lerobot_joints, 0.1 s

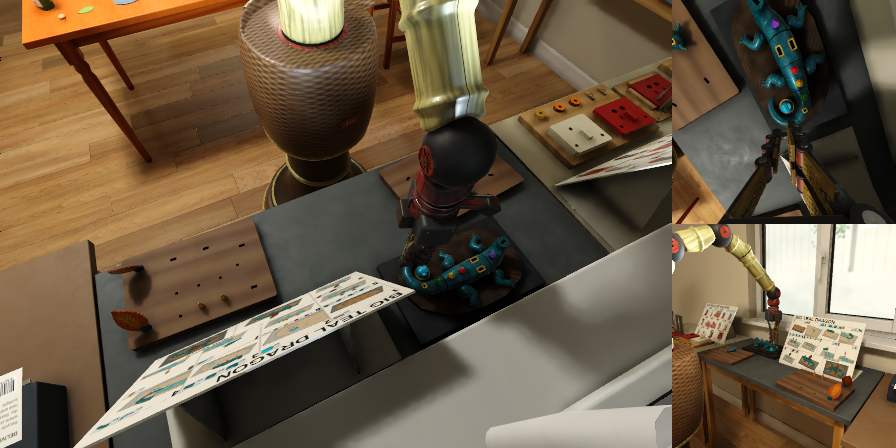R joints 16 28 31 76 -1 46 106, 647 -176 111, -2 -1 -100, 85 -52 -1, 10. Torso joints 195. Camera 806 -441 694, -43 27 -86, 56 83 -2
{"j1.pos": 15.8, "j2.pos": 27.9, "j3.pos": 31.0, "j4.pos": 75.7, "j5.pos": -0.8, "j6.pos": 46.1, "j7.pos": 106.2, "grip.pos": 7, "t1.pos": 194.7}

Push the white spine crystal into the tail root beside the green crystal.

{"j1.pos": 14.8, "j2.pos": 33.7, "j3.pos": 28.7, "j4.pos": 69.5, "j5.pos": -0.5, "j6.pos": 48.0, "j7.pos": 106.8, "grip.pos": 0, "t1.pos": 194.7}
